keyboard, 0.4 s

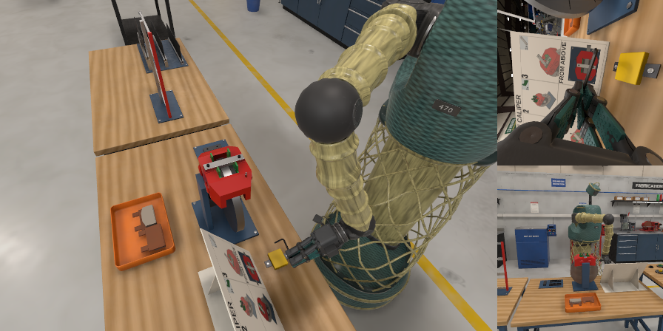R 147 820 384, -86 41 -30, 43 90 0, 4. Base. Camera 944, 1 72 69, 100 -1 0

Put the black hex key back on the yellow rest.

> d2 f61 s1 i3 q6 j9 x4
